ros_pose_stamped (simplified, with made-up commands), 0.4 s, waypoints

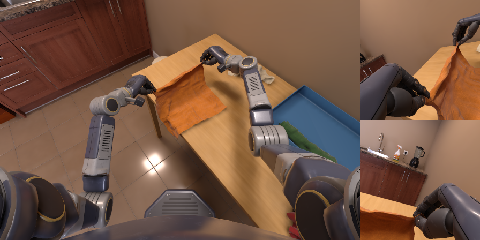R 738 -114 987, 35 51 -79, 79 30 54, 0, tips 14 48 121, 19 56 126, 3 54 125, -13 49 122, -27 51 109. L 556 122 987, 34 -40 -85, -90 13 -42, 0, tips 16 -48 123, 25 -52 126, 4 -44 124, -12 -46 122, -28 -49 110. Base. Head 0 60. Camera 102 0 1522, 50 0 -87, 0 -100 0
right_pose: {position: {x: 0.7384, y: -0.1139, z: 0.9871}, orientation: {x: 0.494, y: 0.806, z: 0.325, w: 0.015}}
right_gripper: {position: 0.0000}
right_thumb: {thumb_x: 0.0138, thumb_y: 0.0478, thumb_z: 0.1215}
right_index: {index_x: 0.0194, index_y: 0.0556, index_z: 0.1255}
right_middle: {middle_x: 0.0034, middle_y: 0.0542, middle_z: 0.1250}
right_ring: {ring_x: -0.0128, ring_y: 0.0490, ring_z: 0.1220}
right_little: {little_x: -0.0275, little_y: 0.0511, little_z: 0.1093}
left_pose: {position: {x: 0.5563, y: 0.1221, z: 0.9871}, orientation: {x: -0.599, y: 0.752, z: -0.275, w: 0.008}}
left_gripper: {position: 0.0000}
left_thumb: {thumb_x: 0.0160, thumb_y: -0.0482, thumb_z: 0.1226}
left_index: {index_x: 0.0254, index_y: -0.0520, index_z: 0.1262}
left_middle: {middle_x: 0.0038, middle_y: -0.0442, middle_z: 0.1239}
left_ring: {ring_x: -0.0123, ring_y: -0.0465, ring_z: 0.1218}
left_little: {little_x: -0.0279, little_y: -0.0492, little_z: 0.1096}
base: {forward: 0.0000, left: 0.0000, turn_left: 0.000}
head: {pan: 0.000, tilt: 1.045}

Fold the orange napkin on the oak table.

right_pose: {position: {x: 0.7492, y: -0.1063, z: 0.9778}, orientation: {x: 0.499, y: 0.803, z: 0.323, w: 0.023}}
right_thumb: {thumb_x: 0.0183, thumb_y: 0.0661, thumb_z: 0.1122}
right_index: {index_x: 0.0201, index_y: 0.0401, index_z: 0.1194}
right_middle: {middle_x: 0.0050, middle_y: 0.0466, middle_z: 0.1217}
right_ring: {ring_x: -0.0128, ring_y: 0.0494, ring_z: 0.1220}
right_little: {little_x: -0.0275, little_y: 0.0515, little_z: 0.1094}
left_pose: {position: {x: 0.5659, y: 0.1301, z: 0.9774}, orientation: {x: -0.606, y: 0.748, z: -0.272, w: 0.013}}
left_thumb: {thumb_x: 0.0182, thumb_y: -0.0715, thumb_z: 0.1101}
left_index: {index_x: 0.0190, index_y: -0.0343, index_z: 0.1186}
left_middle: {middle_x: 0.0047, middle_y: -0.0391, middle_z: 0.1207}
base: {forward: 0.0001, left: 0.0000, turn_left: 0.000}
